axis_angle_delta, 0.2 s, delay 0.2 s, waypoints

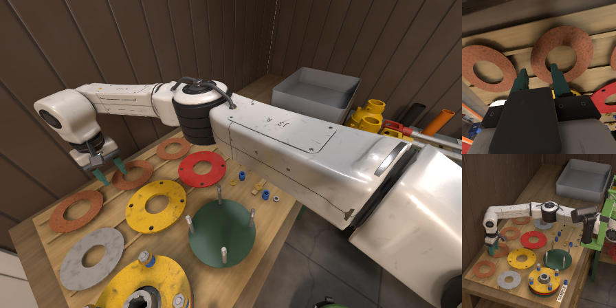R 990 91 881, -1 0 -100, -1 -100 0, 46. Base. Camera 493 131 1302, 44 -56 -70, -79 -62 0

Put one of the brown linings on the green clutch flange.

position: 0.1 0.1 -1.4; rotation: -0.19 -0.45 0.87 0.8
base: 0.0 0.0 0.0
